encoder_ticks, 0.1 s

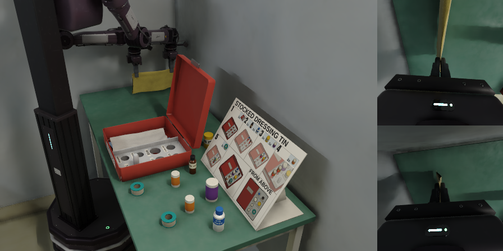R joints 31 -5 -10 50 -8 -81 52, 592 -118 128, -1 0 -100, -55 -84 1, 3. L joints 9 -3 -29 80 -37 -88 32, 423 -4 129, -1 0 -100, -56 -83 0, 3. Torso joints 944. Base. Camera -895 -1278 868, 71 49 -51, 57 -82 0
2396,1994,1932,2620,1958,1124,2642,3,2145,2012,1722,2955,1627,1045,2412,3,944,0,0,2048

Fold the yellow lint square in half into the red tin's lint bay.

2386,1996,1927,2636,1959,1123,2645,4,2142,2014,1719,2961,1627,1044,2415,5,944,-43,-14,2053
